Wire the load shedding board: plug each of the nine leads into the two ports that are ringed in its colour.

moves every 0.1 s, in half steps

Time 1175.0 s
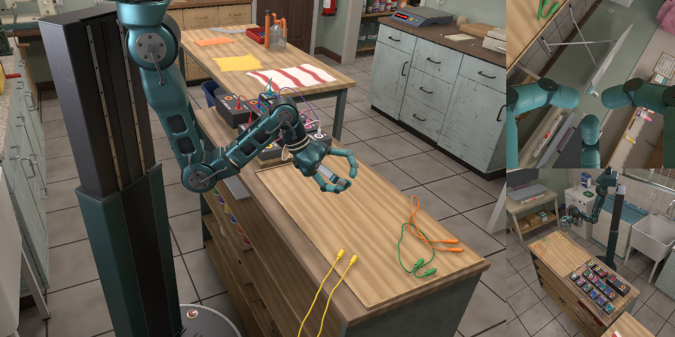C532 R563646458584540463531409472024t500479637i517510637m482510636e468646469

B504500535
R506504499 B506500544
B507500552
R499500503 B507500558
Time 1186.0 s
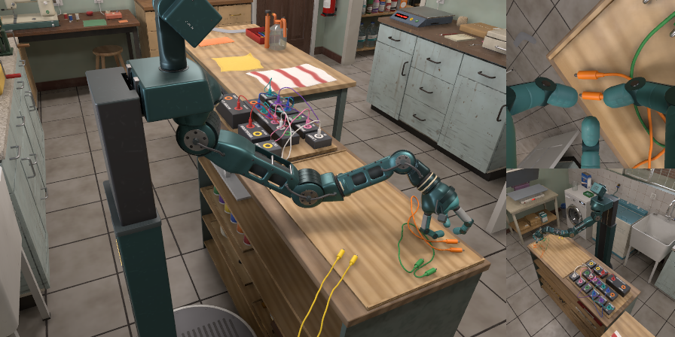C532 R638690464544589490440537571028t500477637i519511637m481511636e541668483

R499494497543542485500
R498496499543544485500
R498496499542544487500
R499496497542546487500
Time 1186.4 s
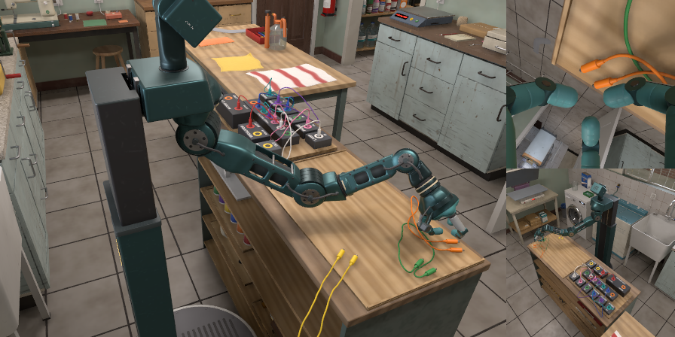C532 R638689464552585502471515595028t500477637i519511637m481511636e542667482

R499496497540546486500
R500496500539546488500
R498498499541546491500
R499500497539546490500
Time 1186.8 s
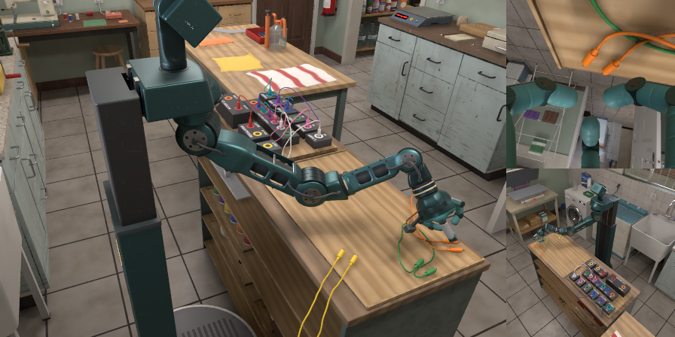C532 R638688463562578508506486599028t500477637i519511637m481511636e542665480

R497502497538548492500
R497502497540548493500
R499502497538548492500
R499504497538548492500
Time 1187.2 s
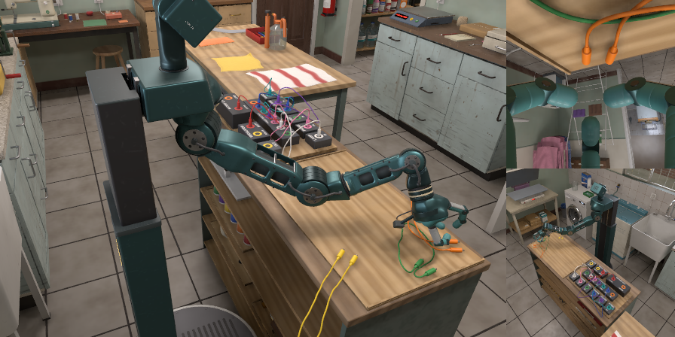C532 R638688463569572506535460585028t500477637i519511637m481511636e543664479

R499504497537548494500
R497502497537550494500
R497502497536550495500
R499502497538548496500
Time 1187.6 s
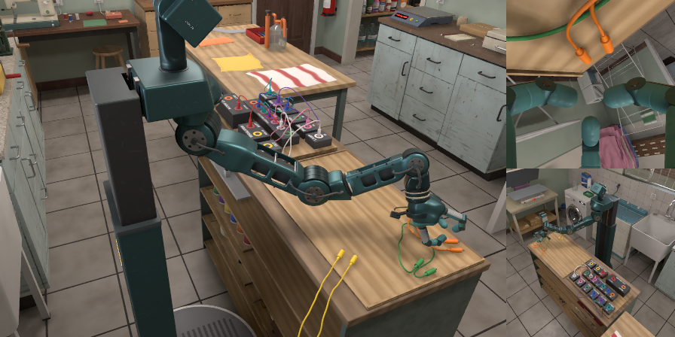C532 R637689462574568498560436547028t500477637i519511637m481511636e544662478

R500500496538548496500
R498502495538550496500
R499504497539548494500
R499504497539548494500
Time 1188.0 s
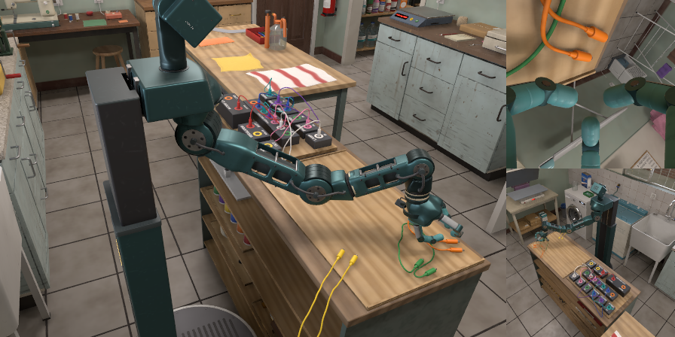C532 R637689461574567490567426502028t500477637i519511637m481511636e545660475

R500504496539548494500
R500502496540548492500
R499504497540548493500
R499504497539548494500
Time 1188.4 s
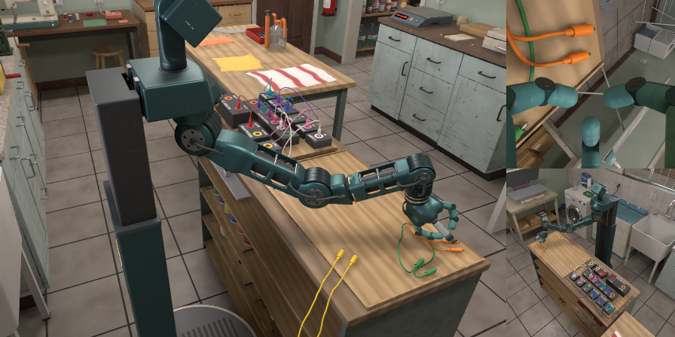C532 R637690460572567483556429457028t500477637i519511637m481511636e544661472

R499506497539546494500
R501504498541546495500
R501504498542546498500
R501504498542546498500
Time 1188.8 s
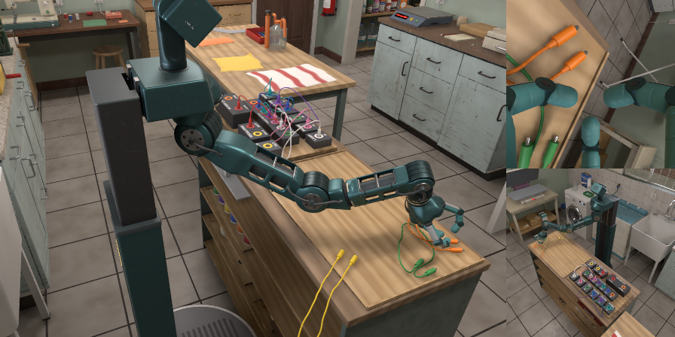C532 R637691460567571479532447422028t500477637i519511637m481511636e543662470

R501504498542546498500
R500504500541546500500
R500506500543544500500
R501504498543544500500
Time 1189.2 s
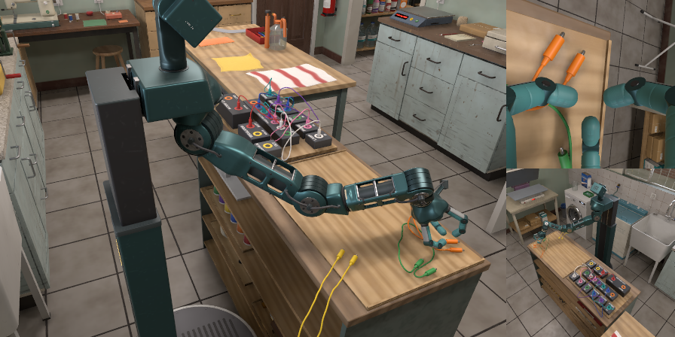C532 R637693460560577481500475403028t500477637i519511637m481511636e541664468

R502504496542544502500
R503504499544544503500
R503504499543542505500
R503504499545542506500
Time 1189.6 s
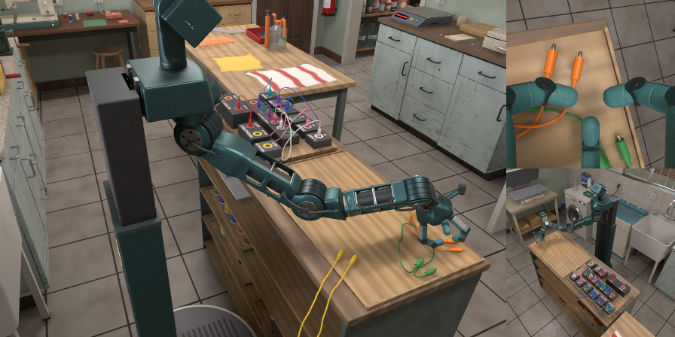C532 R637694459553584489468507406028t500477637i519511637m481511636e540665466

R503504499545544506500
R503506499545544507500
R503506499542542508500
R504508500542542508500
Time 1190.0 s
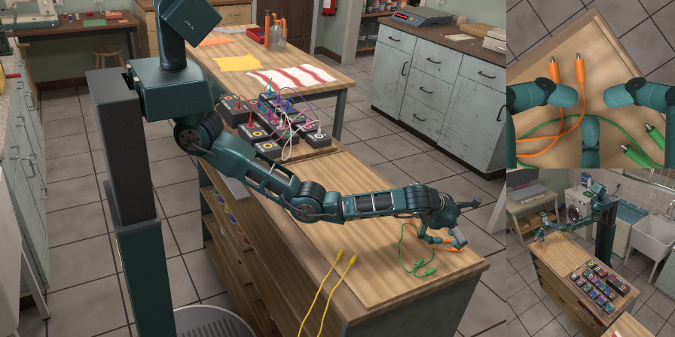C532 R638695459546589502439533428028t500477637i519511637m481511636e539666464

R504508502542544508500
R502508501537542509500
R502504501524526505500
R500502500508510501500
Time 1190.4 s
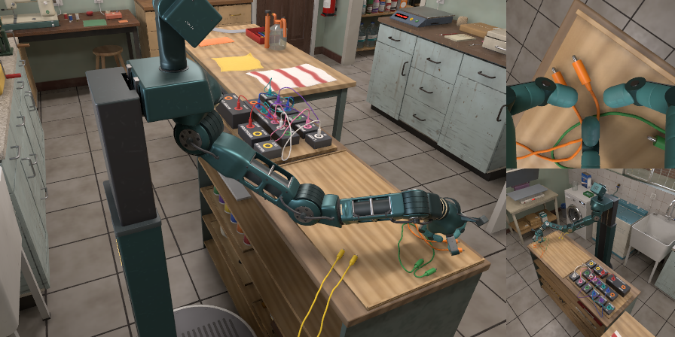C532 R638696460543589513420544458028t500477637i519511637m481511636e538668464

R500500500
hold
hold
hold
R502502501507510503500
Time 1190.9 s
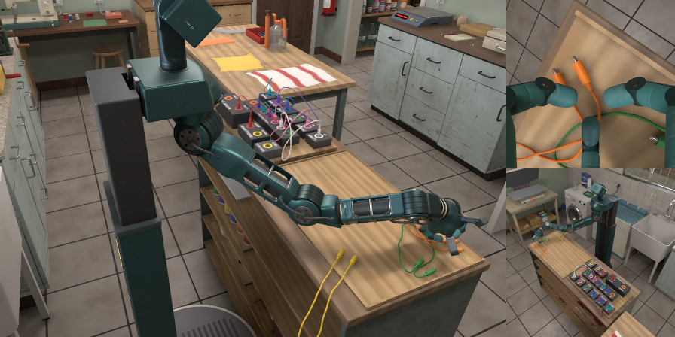C532 R638696460543589513420545460028t500477637i519511637m481511636e538668464

R502504501516520504500
R502504501512516503500
hold
hold
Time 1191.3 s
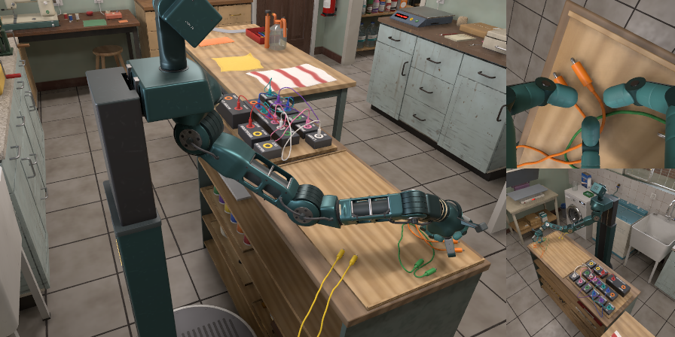C532 R639697460543589515416545471028t500477637i519511637m481511636e538669464

hold
R521518506
R540534514500502500500
R531538513
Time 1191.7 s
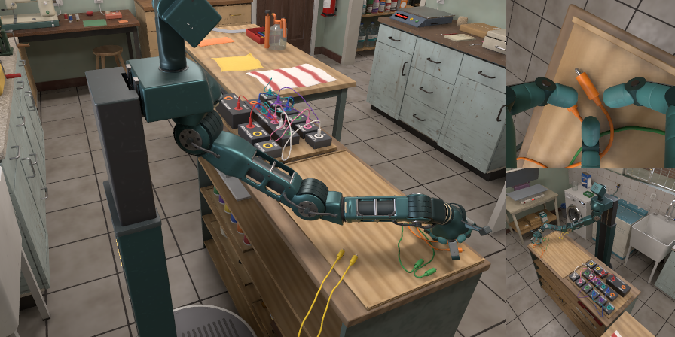C532 R644702462543589515415545472028t500477637i519511637m481511636e540664465

R513532505
R502522501
R500510500
R498506504
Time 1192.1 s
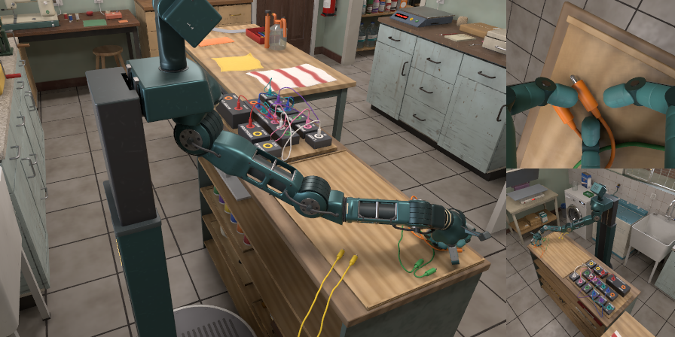C532 R645706462543589515415545472028t500477637i519511637m481511636e541663465

R499502508
hold
R499504502
hold
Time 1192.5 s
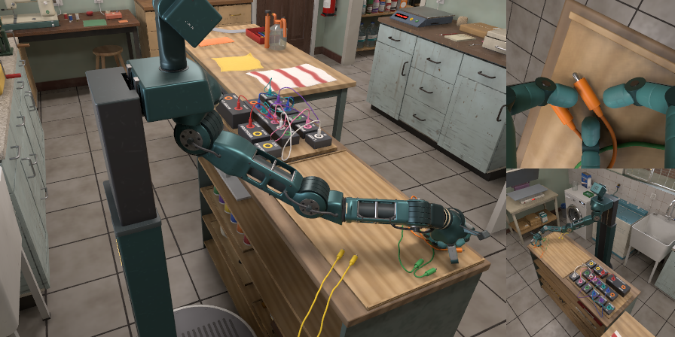C532 R645706463543589515416546472028t500477637i519511636m481511636e541663466

Rt500506500i496498500m504498500
hold
Ri496498500m504498500
Rt500499500i496498500m504498500
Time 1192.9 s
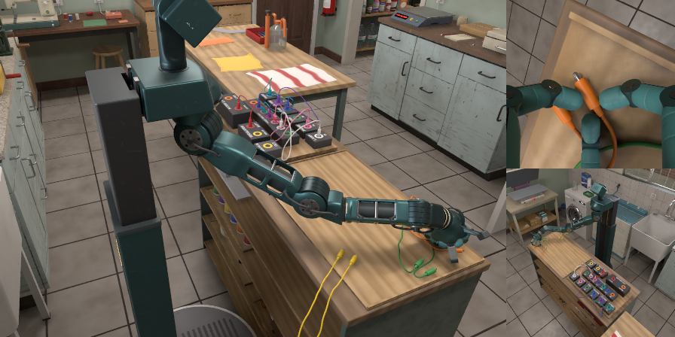C532 R645706463543589515416546472019t500483636i515509636m484509636e541663466

Ri496498500m504498500
Ri496498500m504498500
R500502500i496498500m504498500
Ri498499500m504498500
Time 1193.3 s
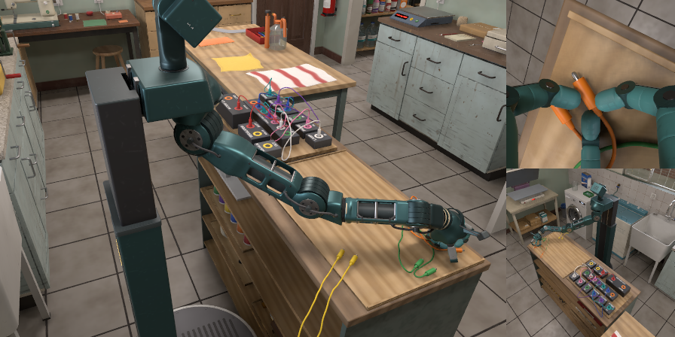C532 R645707463543589515416546472015t500480636i512507637m488507637e541664466

Rt500502500i498499499m502499499
Rt500505498i495497496m505497496
R502500501
R500496500
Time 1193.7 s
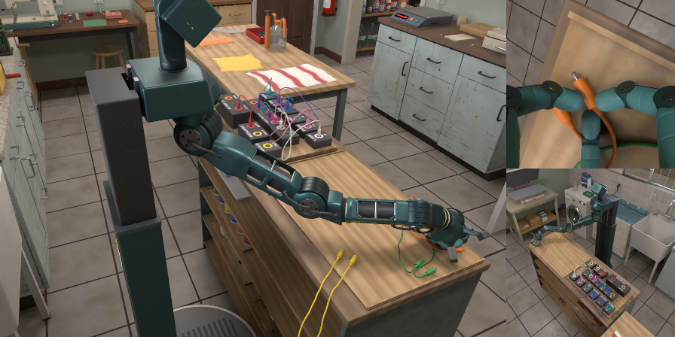C532 R645706463543589515415545472012t500484635i512507637m489506636e541664466

R500490500i494497496
R500486500t500502500m505497497
R502480501i495497497
R500476500
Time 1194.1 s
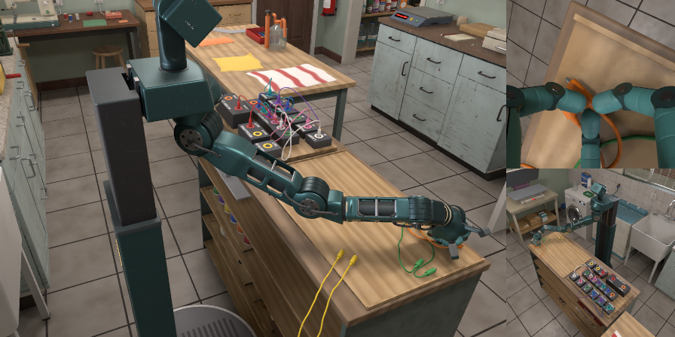C532 R645703463543589515415545472007t500486635i510506635m491505635e541664466

R500468500t500502500i495497498
R500464500
R500470500m505497497
Rt500501500i495497497
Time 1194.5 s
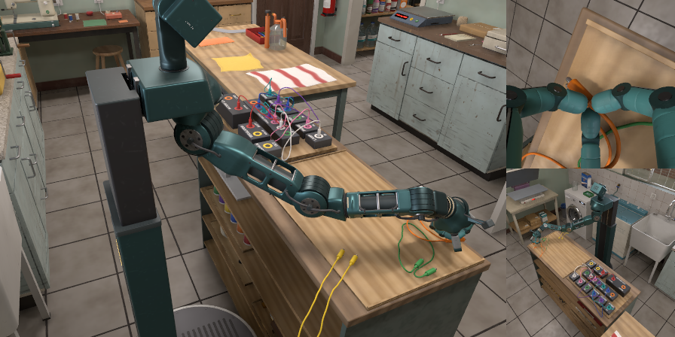C532 R645697463543589515415545472006t500488634i509505636m490506636e541663466

Rt500501500m506497497
R500500500
Rt500501500
Rt500501500i494497496
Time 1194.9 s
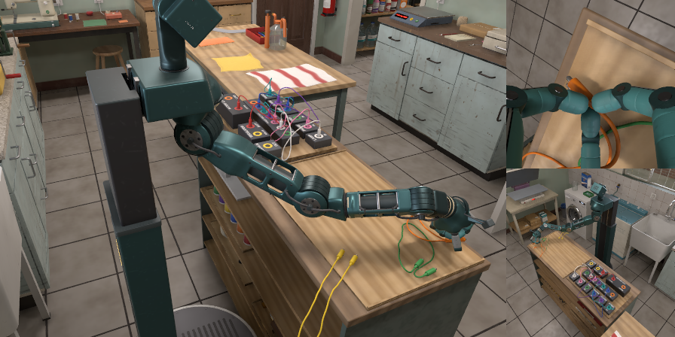C532 R645697463543589515415545472005t500488634i509505636m491505637e542663466

hold
hold
Rt500501500m506496496
hold
hold
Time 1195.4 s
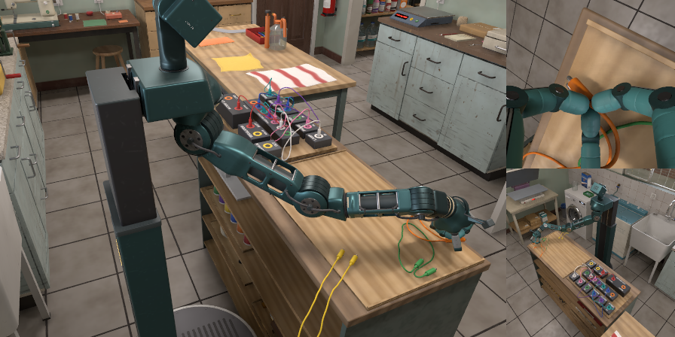C532 R645697463543589515415545472005t500489634i509505637m491505637e542663466

hold
Ri493496496
hold
hold
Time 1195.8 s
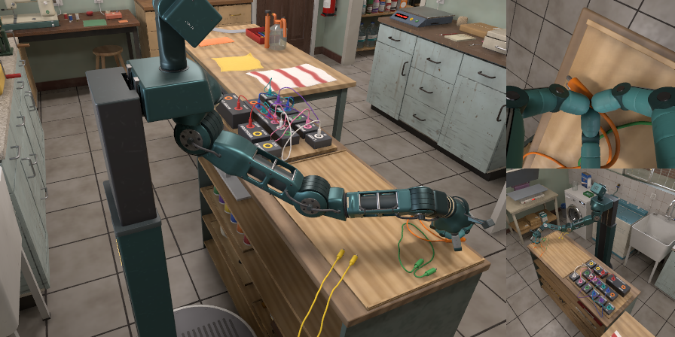C532 R645697463543589515415545472004t500489634i509505637m491505637e541663466

Rt500501500m507496495
hold
R500498500
R500492500e500492500
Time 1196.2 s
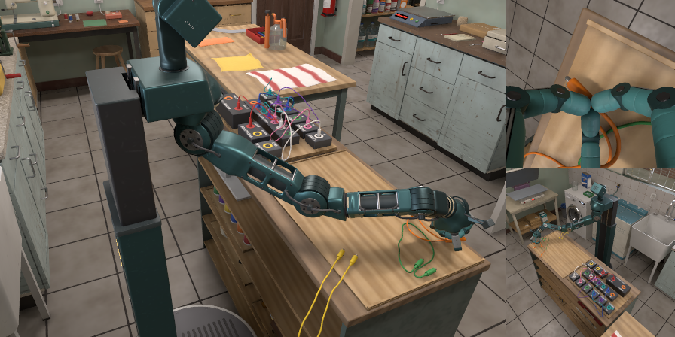C532 R645697463543589515415545472004t500490634i509505637m491505637e542662466

R500482500e500482500
R500468500e500468500
R500458500e500460500
R500448500e500456500
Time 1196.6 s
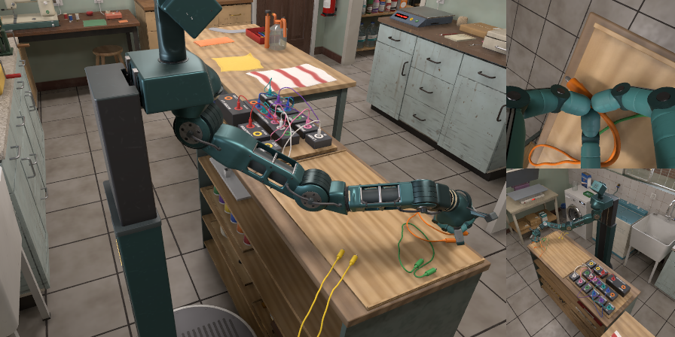C532 R645690463543589515415546472004t500490634i509505637m491505637e542656466

R498450499e500458500
R500454500e500458500
R500462500e500460500
R499462502e500462500
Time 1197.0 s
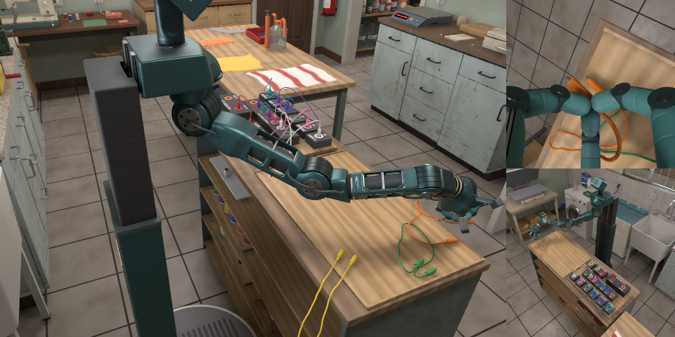C532 R645680463543589515415545472004t500490634i509505637m491505637e542647466

R499460502i493496495e500460500
R500458500e500458500
R500460500e500460500
R500462500e500462500
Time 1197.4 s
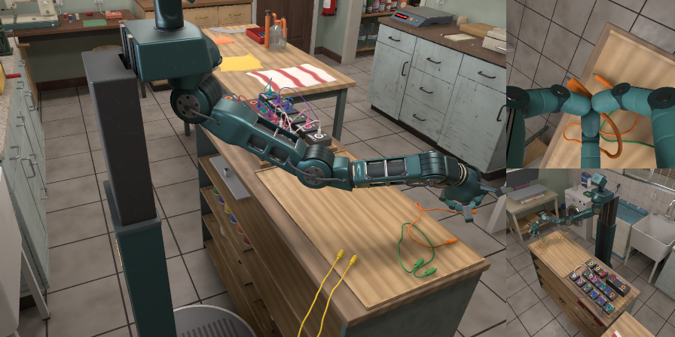C532 R645671463543589515415545472004t500490634i509505637m491505637e542638466

R500464500e500462500
R500462500e500462500
R500462500e500462500
R498464499e500462500
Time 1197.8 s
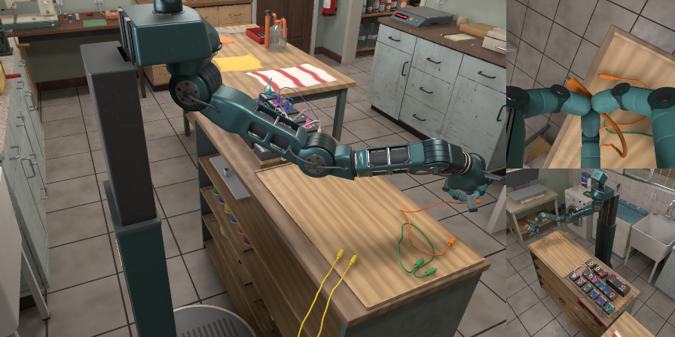C532 R645663463543589515415545472004t500490634i509505637m491505637e542630466

R500468500e497462501
R500478500e497470501
hold
hold
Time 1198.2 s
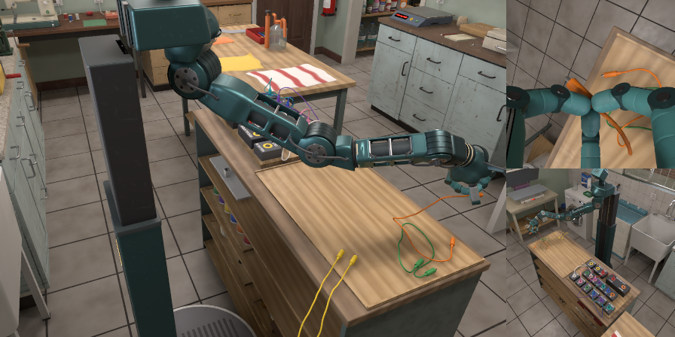C532 R645658463543589515415546472004t500491634i509505637m491505637e541624466

hold
hold
hold
R482488518505492504500t500501500i491495494m509495494
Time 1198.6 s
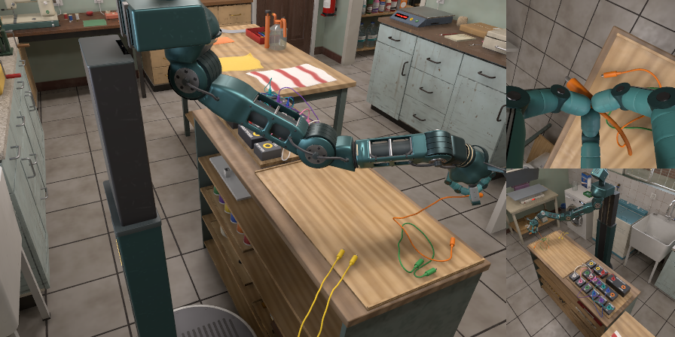C532 R644658464542589516415545472004t500491634i509505637m491505637e542624466

R462480541510482508500t500505497i486492489m514492489
R442488563512476507500t500508494i482490484m518490484
R427498578511472505500t500508495m518489484
R418504585507472499500i482489484
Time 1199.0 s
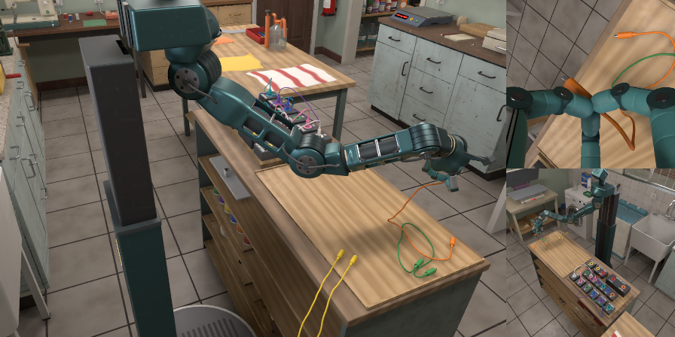C532 R631656478535589529420545460001t500494632i508505637m492505637e537633468

R419504588504476495500m519489484
R419506588502478490500t500507496
R417506587501478487500i481489483
R417506587501478487500t500507495m519489483
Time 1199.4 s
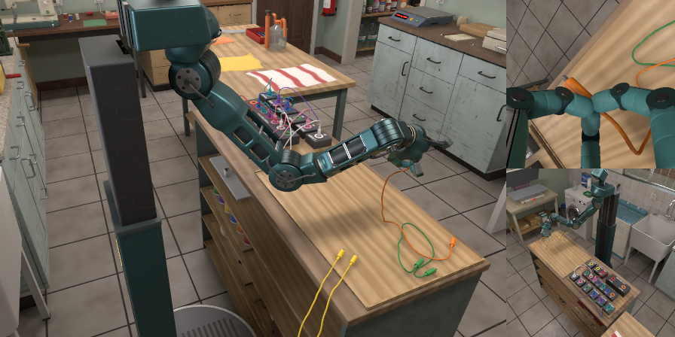C532 R613657497537586536432551448000t500494633i508505638m492505638e525649475

R419506588498480488500
R419506588498480488500
R419506588499480491500
R419504588500480494500
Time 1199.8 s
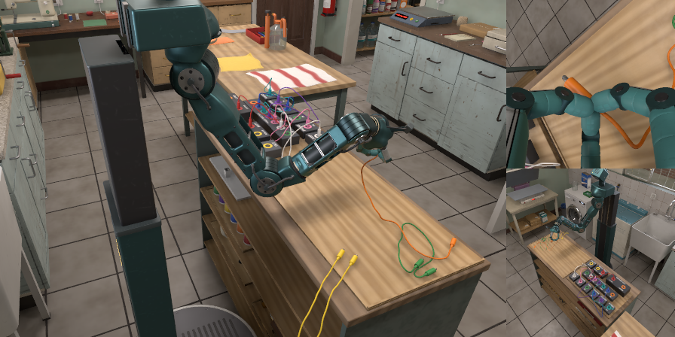C532 R595658516539583540445556438000t500494633i508505638m492505638e512659483

R420504586500478494500
R420504584500476496500
R422506585501476498500
R421508587502474501500
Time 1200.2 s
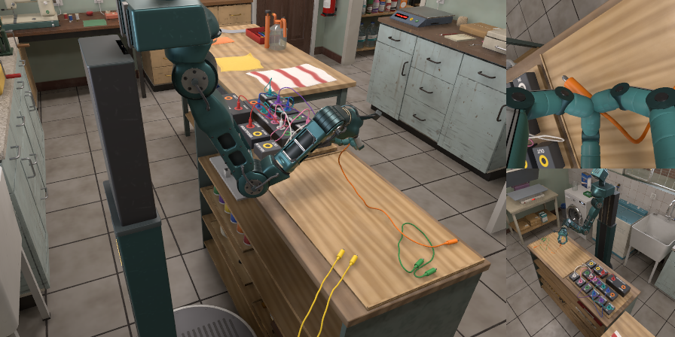C532 R577659535534582546458557429000t500494633i508505638m492505638e502664489

R425510582501476503500
R445522560500482506500
R467532534498490510500
R486524514499494508500
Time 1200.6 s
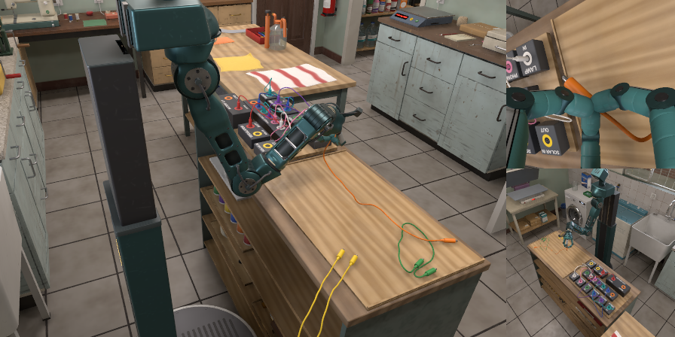C532 R566664547525584549464554424000t500494633i508505638m492505638e496667492

R497508503
hold
hold
hold
hold
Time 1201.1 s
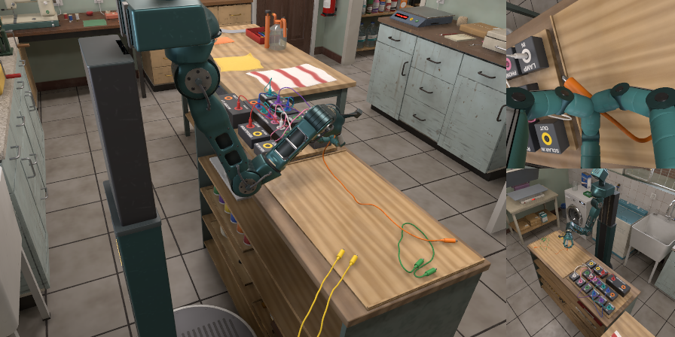C532 R566665547524584549464554424000t500494633i508505638m492505638e496667492

hold
hold
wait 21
R502500501
R504500502 B499500500
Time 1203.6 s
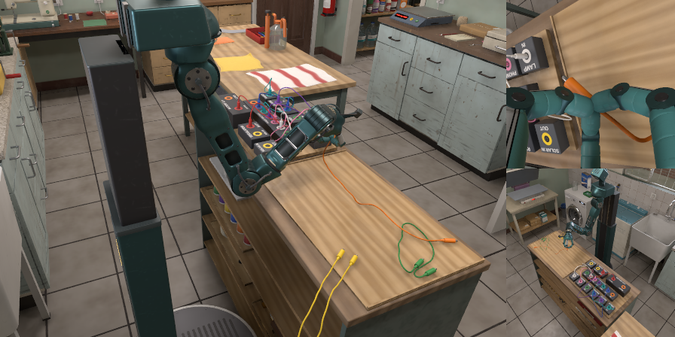C532 R566665547524584549464554424000t500494633i508505638m492505638e496666492

R506500502 B498500500
R506500502 B496500500
R507498503 B495500500
R511498505 B493500500
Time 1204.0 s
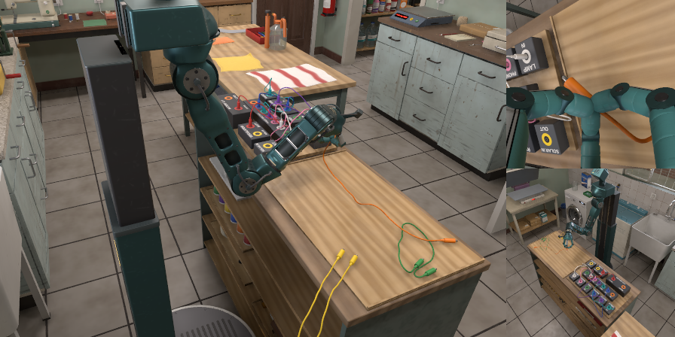C532 R567665547523584549464554424000t500494633i508505638m492505638e496666492

R514500508 B492500500
R514500508 B491500500
R517500507 B491500500
R520498508 B489500500
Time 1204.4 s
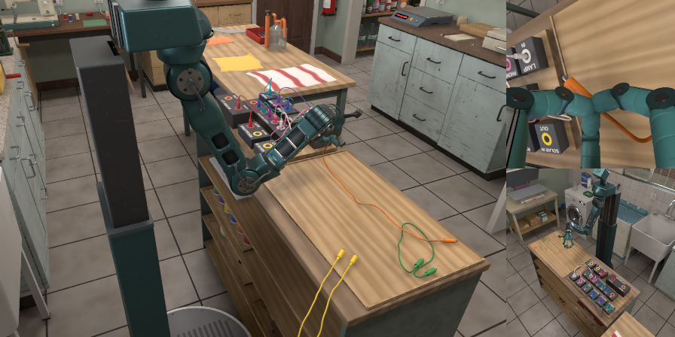C532 R567665547523584549464554424000t500494633i508505638m492505638e495665491

R521500511 B488500500
R521500511 B487500500
R523498512 B486500500
R525500512 B486500500
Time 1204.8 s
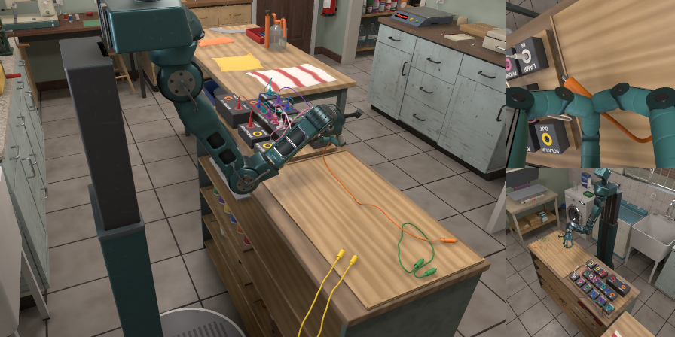C532 R566665547523584549464554424000t500494633i508505638m492505638e494663491

R528500511 B485500501
R528500511 B485500501
R527498513 B484500500
R529498514 B484500500
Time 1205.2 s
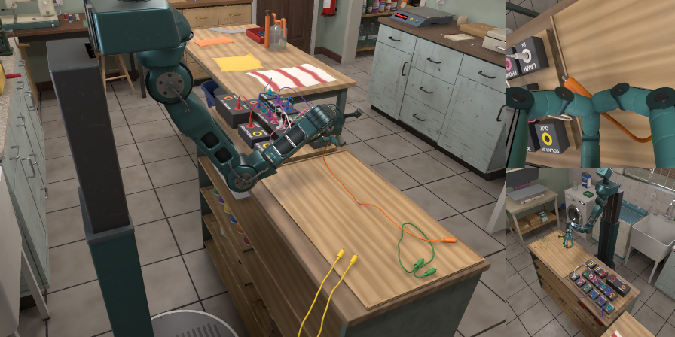C532 R566665547523584549464554424000t500494633i508505638m492505638e492660490

R531498513 B483500500
R529500514 B483500500
R529500514 B483500500
R529500514 B483500500
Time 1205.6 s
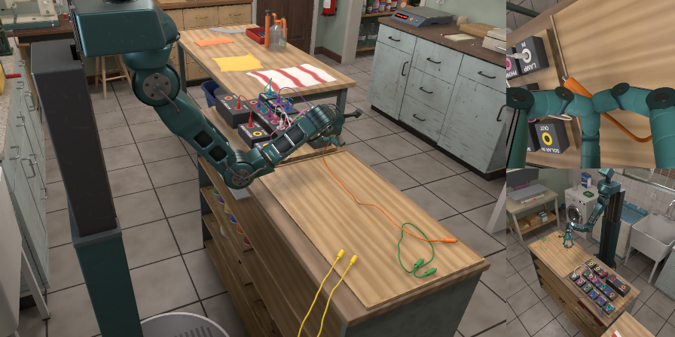C532 R566665547523584549464554424000t500494633i508505638m492505638e491657489

R529500514 B484500500
R529498514 B484500500
R528500511 B484500500
R528500511 B485500500
